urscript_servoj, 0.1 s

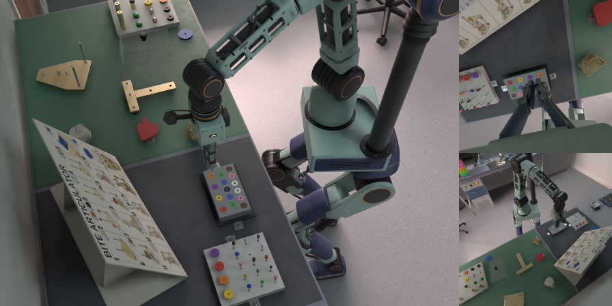R joints -35 9 0 105 1 66 17, 377 244 122, 0 1 -100, 30 -95 -1, 6. Torso joints 238. Base. Camera 325 976 1138, 0 -60 -80, -100 1 -1
servoj([-0.6103, 0.1574, -0.0037, 1.8341, 0.0111, 1.1467, 0.2983])
rq_move(244)
set_torso([0.238])
set_base([0.000, 0.000, 0.0000])

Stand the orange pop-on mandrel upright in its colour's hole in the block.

servoj([-0.5919, 0.1680, -0.0146, 1.8742, 0.0040, 1.0980, 0.2724])
rq_move(255)
